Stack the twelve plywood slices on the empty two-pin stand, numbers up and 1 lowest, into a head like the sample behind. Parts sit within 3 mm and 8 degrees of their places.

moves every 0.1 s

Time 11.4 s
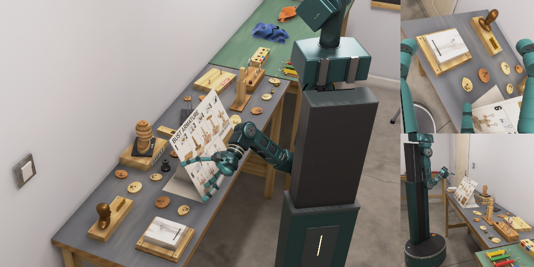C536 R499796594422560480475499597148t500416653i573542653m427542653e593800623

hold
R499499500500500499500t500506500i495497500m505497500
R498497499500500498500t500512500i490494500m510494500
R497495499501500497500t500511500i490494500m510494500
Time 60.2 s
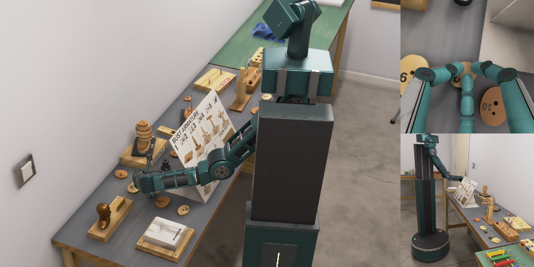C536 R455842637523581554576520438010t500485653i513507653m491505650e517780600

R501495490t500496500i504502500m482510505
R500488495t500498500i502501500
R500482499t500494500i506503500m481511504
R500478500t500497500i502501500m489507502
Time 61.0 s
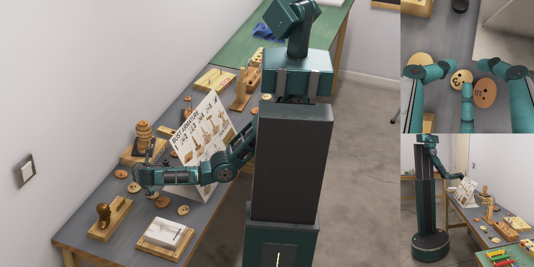C536 R455832634523581554576520438039t500473653i523513653m474515654e520782599

hold
hold
R500498500498500502500t500498500i502501500m498501500
R500496501496500505500t500493500i506504500m494504500
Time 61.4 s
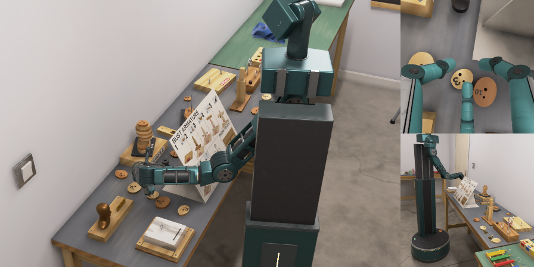C536 R454831634522582552575520437042t500471653i525514653m475515652e520783599

R501495501493499508500
R502496501491499510500
R501496500489499512500
R500497500488498513500
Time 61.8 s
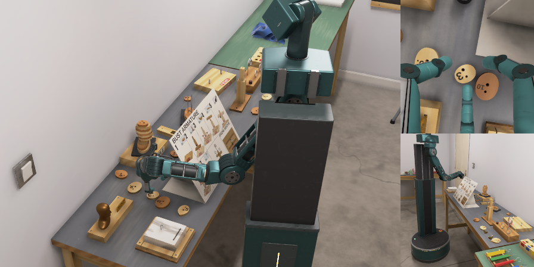C536 R454829634508591541573523435053t500465653i530517653m470517652e527787602

R499498498487498513500
R498499497486499513500
R496500495486499512500
R495502494485500511500
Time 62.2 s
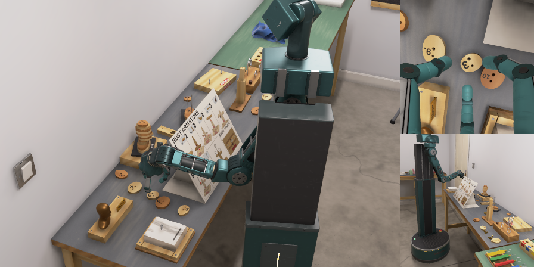C536 R453829632491597522570522433053t500465653i530517653m470518652e534791605

R494504492484501506500
R493506491485502500500
R496507497488502494500
R502508504492501490500
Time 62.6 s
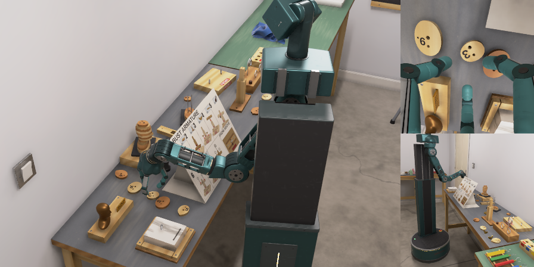C536 R451832629493600503569507428053t500465653i530517653m470518652e532790608

R506508509495500491500
R508507509497500495500
R506504506
R503501503
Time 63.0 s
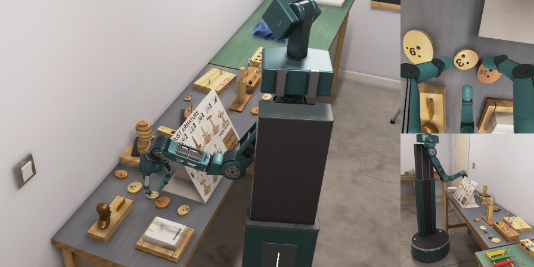C536 R454834632499600500569500428053t500465653i530517653m470518652e530789610

hold
R500500500
R500501500500500499500
R500508500
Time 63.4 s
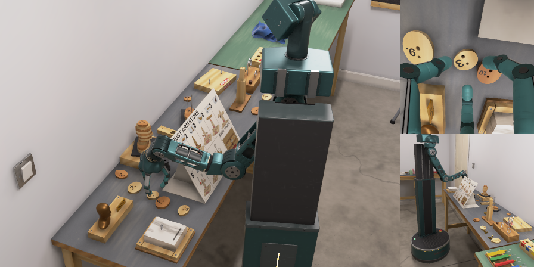C536 R454835632500600500569500428053t500465653i530517653m470518652e530789610

R500515500
R501521499
R501522500t500503500i497498500m502499500
R501519500501500499500t500503499i496498499m503498499
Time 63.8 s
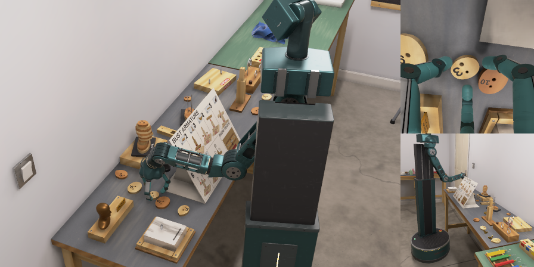C536 R454843632500600500569499428051t500467653i529517653m470517652e531789610

R500513500t500507498i492495497m508496498
R499506500500500500500t500501500i499499500m501500500
R500502500t500504499i496498499m504498499
Rt500498501i503502501m498501501
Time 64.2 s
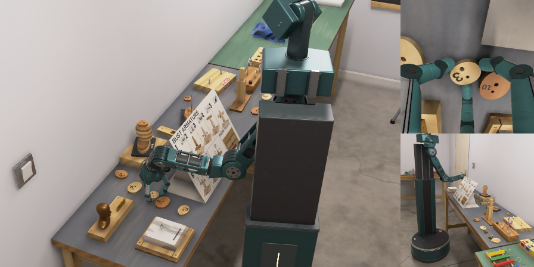C536 R454845632501600500569500427042t500470652i525514651m474515651e531789610

Ri500500501m498501501
Rt500501500i498499500m502499500
Rt500506498i491495497m507496498
Rt500510497i487492495m513493496
R500500500m512493495
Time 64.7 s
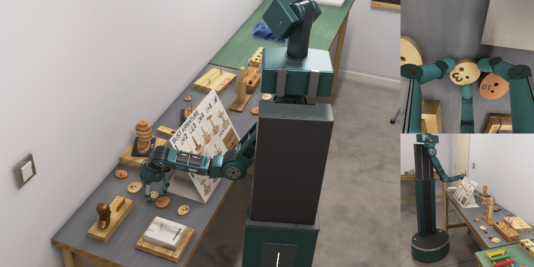C536 R454845632501600500569500428039t500472651i523513651m475514651e531789610

R501495500
R500490500t500509497
R500484500
R500481500m511493496
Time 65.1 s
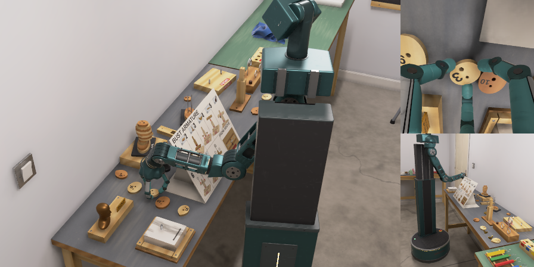C536 R454841632501600500569500427039t500472651i523513651m475514651e531789610

R500484500
R500489500
R500494500
hold
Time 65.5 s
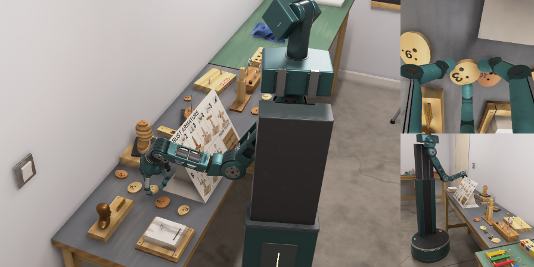C536 R454837632501600500569500427039t500472651i523513651m475514651e530789610

hold
hold
R498491501
R496481503501501501500
R492468507503503502500
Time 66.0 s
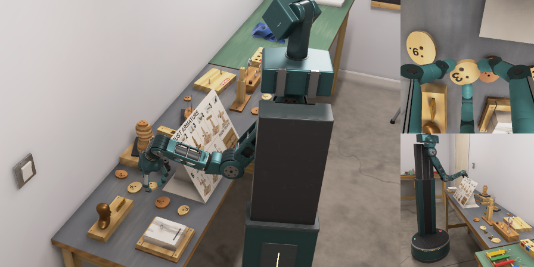C536 R453832633500600501568501427039t500472651i523513651m475514651e529788610

R490460512504505503500
R490453517504507505500
R492452523504508506500
R495452527504509508500
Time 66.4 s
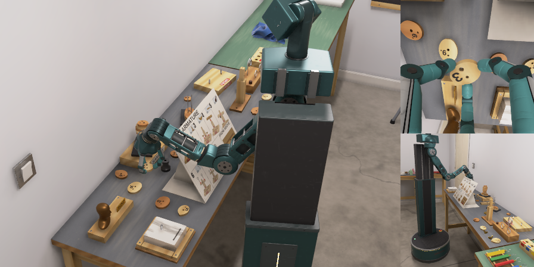C536 R449813641493599507560510421039t500472651i523513651m475514651e523785612

R499453530504510508500
R504454532503511508500
R508455533503511508500
R513457534503512508500
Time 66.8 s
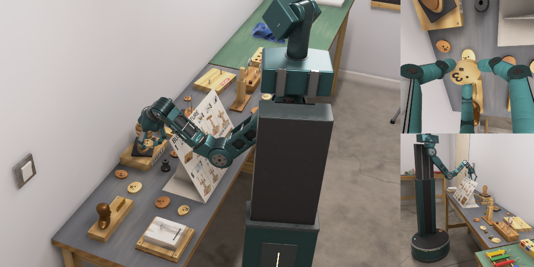C536 R450794654482597514545520413039t500472651i523513651m475514651e520781617

R519460534503513508500
R525463533503514508500
R530467533502514507500
R535471532501515506500
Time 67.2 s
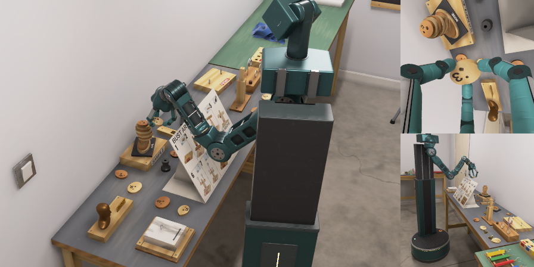C536 R461779668475595521525527407039t500472651i523513651m475514651e519779623

R538474531501515505500
R541478529501516505500
R544482528501516504500i490494496m511492495
R547488527501516504500m511492495
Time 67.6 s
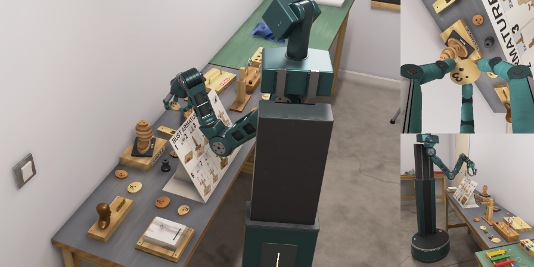C536 R478770681473592528501529404039t500472651i523513651m475514651e522779631

R549493527501516503500m511492495
R550498526500517503500m511492496
R550502525500517503500m511492496
R550506524500517502500m511492496
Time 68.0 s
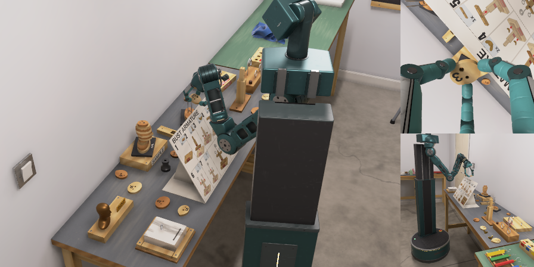C536 R499770692476591534477529407039t500472651i523513651m475514651e530781637

R550510523499516502500m511492495
R550512521499516502500m511492495
R550513520499517502500m511492495
R550514520500517501500m511492495
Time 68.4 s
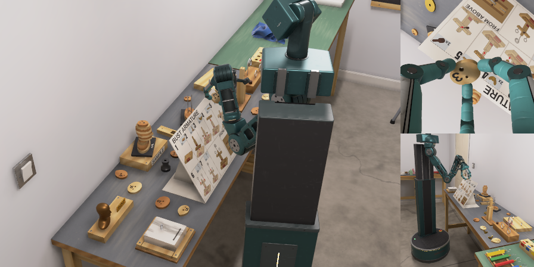C536 R519775701481591538455526415039t500472651i523513651m476514651e540785640

R550516520500517501500m511492495
R550517519499517501500m511492495
R550517518499517502500m511492495
R550517518500516502500m511492495
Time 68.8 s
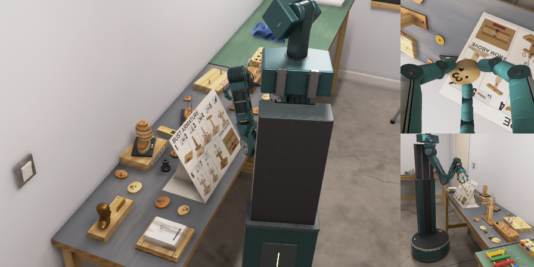C536 R540782709488591540435524428039t500472651i523513651m476514651e551788641

R549517517500516501500m511492495
R544516515500515501500m511492495
R538515513500514501500m511492495
R528511510500510501500m511492495
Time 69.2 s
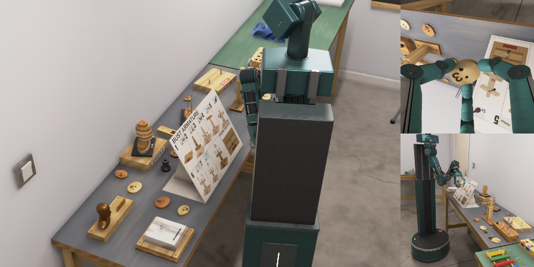C536 R558788715495591542421522442039t500472651i523513651m476514651e559790641

R519507507500507500500m511492495
R509503503m511492495
Rm511492495
Rm511491495
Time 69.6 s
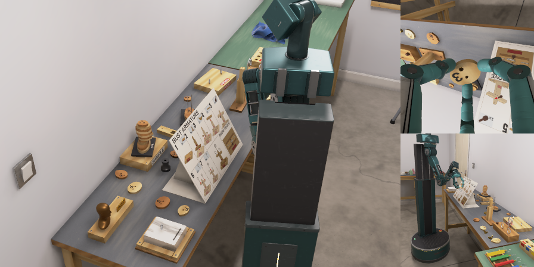C536 R562789716496591542419522445039t500472651i523513651m476514651e561791641

Rm511491495
R500499500m511491495
R500495500m511491495e500495500
R500487500m511491495e500488500
R500479500m511491495e500480501
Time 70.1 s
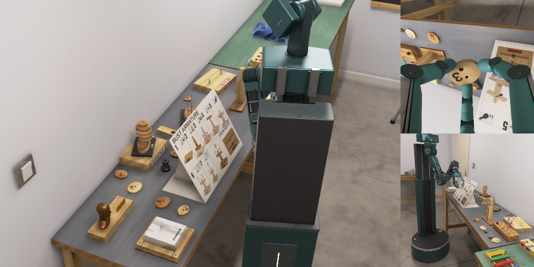C536 R562787716496591542419522445039t500472651i523513651m476514651e561788641

R500474500m511491495e500477503
R500473500m511491495e500476503
R500475500m511491495e500477502
R500479500m511491495e501478499
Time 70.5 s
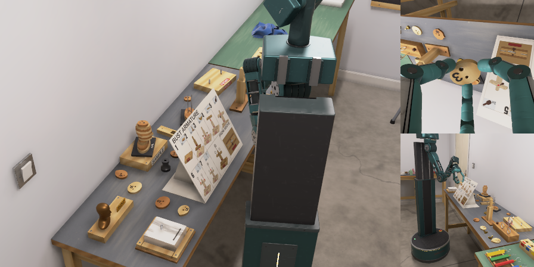C536 R561776716496591542419522445039t500472651i523513651m476514651e561779642

R500480500m511491495e501479498
R500483500m511491495e501480496
R500489500m511491495e502486496
Rm511491495
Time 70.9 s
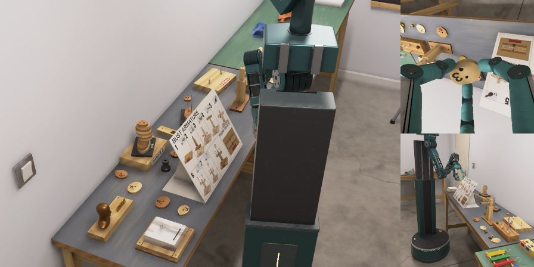C536 R561769716496591542419522445039t500472651i523513651m476514651e561771641

Rm511491495
Rm511491495
Ri491494496m511491495
Rm511491495
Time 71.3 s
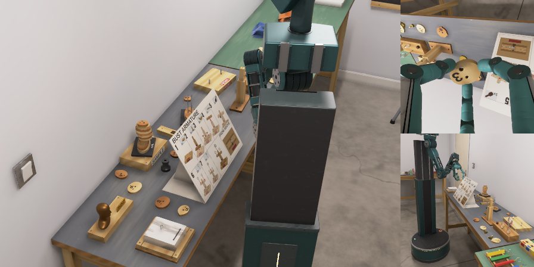C536 R561769716496591542419522445039t500472651i523513651m476514651e561771641

Rm510491495 B503500504
Rm510491495 B511500516
Rm511491495 B522501534
Rm510491495 B533502555
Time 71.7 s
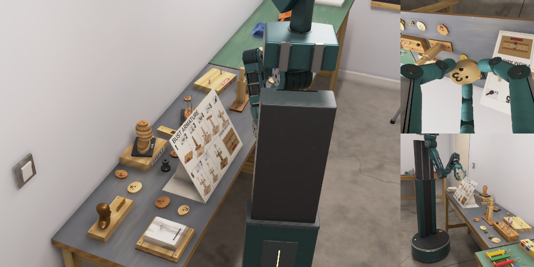C536 R559769719495590542421522443039t500472651i523513651m476514651e560771645

R498503505m510491495 B542503571
Rm510491495 B549504579
Rm510491495 B552505584
Rm510490495 B552505584
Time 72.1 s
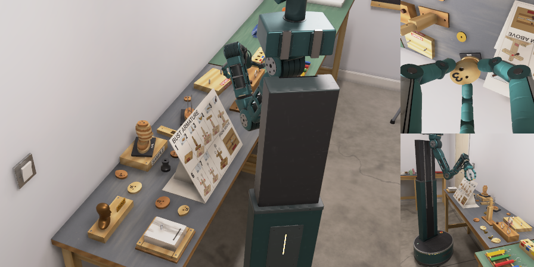C536 R533770734487591540433522429039t500472651i523513651m476514651e549771660

Rm510490495 B549505579
Rm510490495 B544505569
Ri491494497m510490495 B537504556
Ri491494497m510490495 B527503538
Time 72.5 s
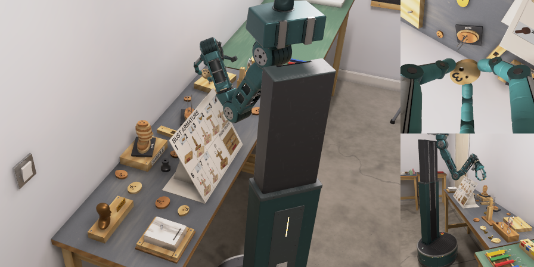C536 R504770743480591537448522417039t500472651i523513651m476514651e535771673

Rm510490495 B515503520
R503498498i490494496m510490495 B509502506
R504497497m510490495 B517502499
Rm510490495 B532502497
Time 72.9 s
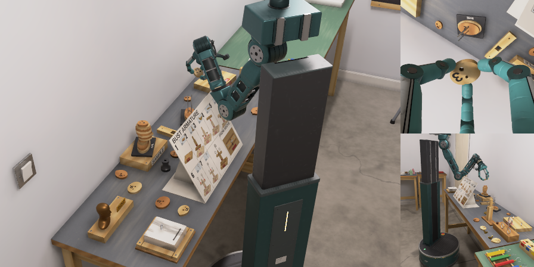C536 R498769745478591536452522415039t500472651i523513652m476514651e531771678

Rm510490495 B545502497
R496505510499500500500i491494496m510490495 B548502495
Ri491494496m510490495 B540502495
Ri491494496m510490495 B524502494
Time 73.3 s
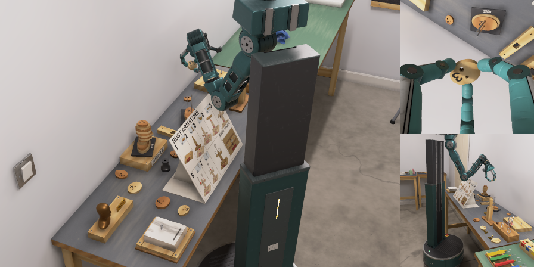C536 R490770764478591535452521415039t500472651i523513652m476514651e524771694

Ri491494496m510490495
Ri491494496m510490495
Ri491494496m510490495
Ri491494496m510490495
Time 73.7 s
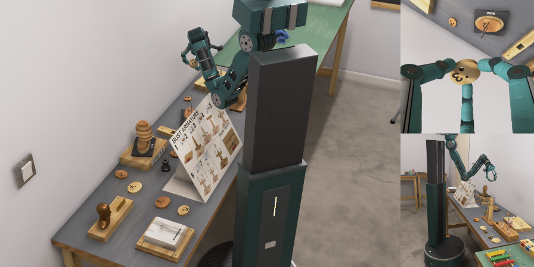C536 R493769764478590537451522416039t500472651i523513652m476514651e524771697

Ri491494496m510490495
Ri491494496m510490495
Ri491494496m510490495
Ri491494496m510490495
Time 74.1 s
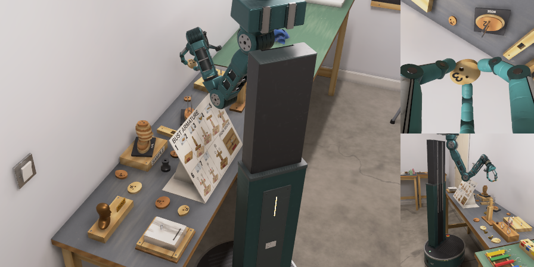C536 R491770766478591536451522415039t500472651i523513652m476514651e524771697

Ri491494496m510490495
Ri491494496m510490495
Ri491494496m510490495 B500500500
R498499505499502500500i491494496m510490495
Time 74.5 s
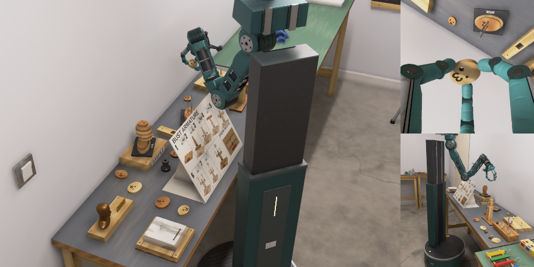C536 R492769764478591536451522416039t500472651i523513652m476514651e524771697

R498498507497505501500i491494496m510490495
R499506508495510502500i491494496m510490495
R499519510492513502500i491494496m510490495
R498528511490514501500i491494497m510490495
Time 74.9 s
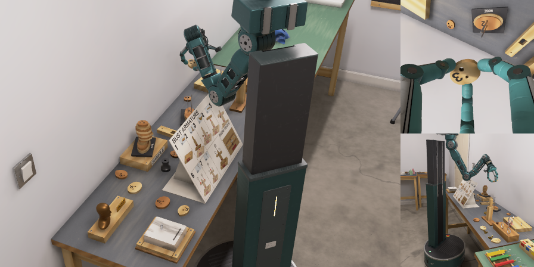C536 R491772768480593532441515421039t500472651i523513652m476514651e522769700

R496533512488514499500i491494497m510490495
R495535512487514498500i491494496m510490495
R494536510487513497500i491494496m510490495
R494538505487513495500i491494496m510490495
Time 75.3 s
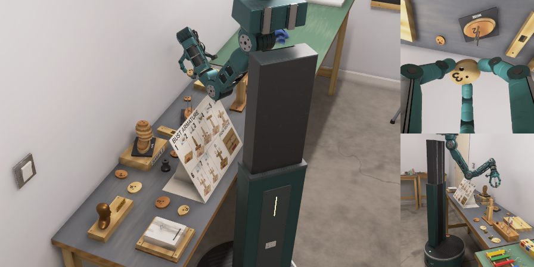C536 R489787772488598518426503432039t500472651i523513652m476514651e519765705

R494540501487513494500i491494496m510490495
R495539498489512495500i491494496m510490495
R496536497491511496500i491494496m510490495
R497528496493508496500i491494496m510490495
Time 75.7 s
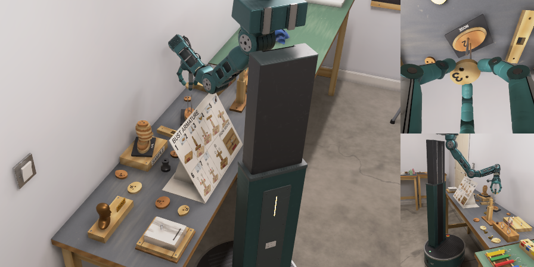C536 R487803771497600503416499446039t500472651i523513652m476514651e515760710

R498519497496505497500i491494496m510490495
R499510498498502499500i491494496m510490495
R500503499i491494496m510490495
Ri491494496m510490495
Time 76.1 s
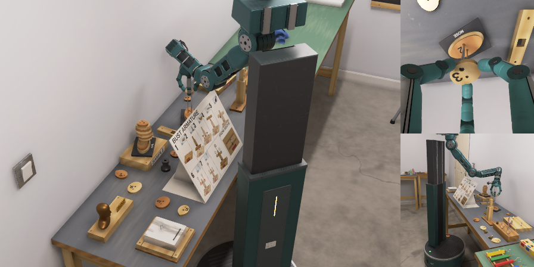C536 R487808770500600499413499450039t500472651i523513652m476514651e513758712

Ri491494496m510490495
Ri491494496m510490495
R500504500i491494496m510490495
R499509500i491494496m510490495
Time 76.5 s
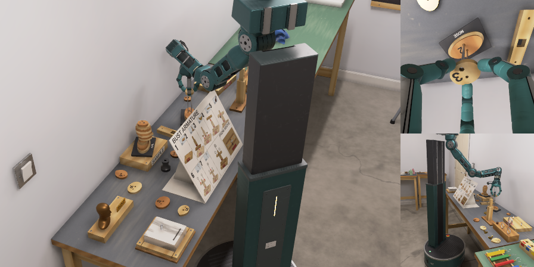C536 R487809770500600499413499450039t500472651i523513652m476514651e513759711

R499510500i491494496m510490495
R499509500i491494496m510490495
R500510500i491494496m510490495
R501513500i492494496m510490495
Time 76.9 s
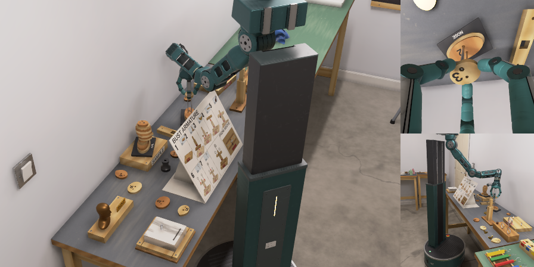C536 R486813770500600499413499450039t500472651i523513652m476514651e513759711

R501522500i492494496m510490495
R500530500i492494497m510490495
R500537500i491494497m510490495
R500538500i491494497m510490495
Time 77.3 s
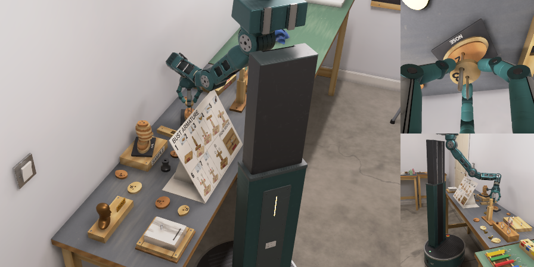C536 R486826770500600499413499450039t500472651i523513652m476514651e513758712

R501533500i491494496m510490495
R500526500500500500500i491494496m510490495
R500517500i491494496m510489495
R500510500t500507497i494495497m508492496
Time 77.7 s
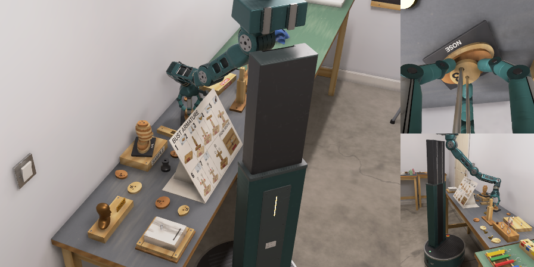C536 R486836770500600499413499450039t500472651i523513652m476514651e511755715

R501504500t500502499i498498499m503497499
Rt500499500i501500500m499500500
Rt500499500m499501500
R500500500t500498500i501501500m499501500
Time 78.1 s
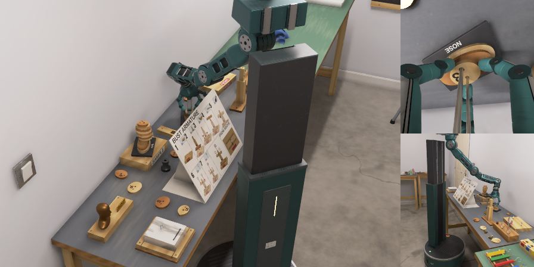C536 R487837770500600499413499450043t500470652i524514652m473515652e511754715

Rt500498500i502501500m499501500
Rt500497500i503502500m497502500
hold
Rt500498500i504502500
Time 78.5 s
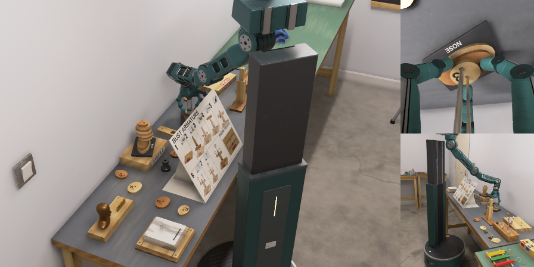C536 R487837770500600499413499450049t500467652i527516652m471517652e510754715

Rt500498500i504502500
Rt500498501m499501501
hold
hold
R500492500
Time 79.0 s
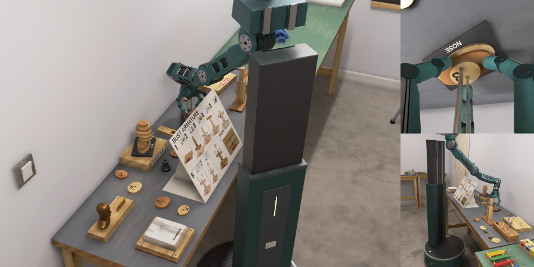C536 R487837770500600499413499450054t500465652i531518652m469518653e510754715

R500481500
R500469500
R501459500
R500451500
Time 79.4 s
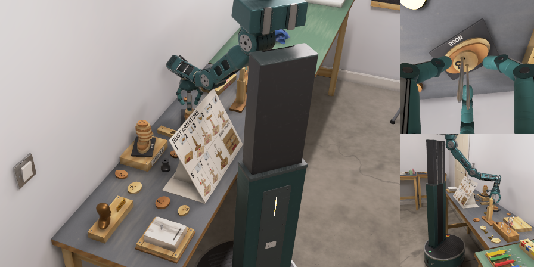C536 R486825771500600499413499450054t500465653i531518652m469518653e513758712

R501448500500499500500t500503500i498499501m503498500
R502447503502497501500i498499500m504498499
R505450506505494503500t500506498i493496498m508495497
R509455506508490504500t500501500i498499500m502499500
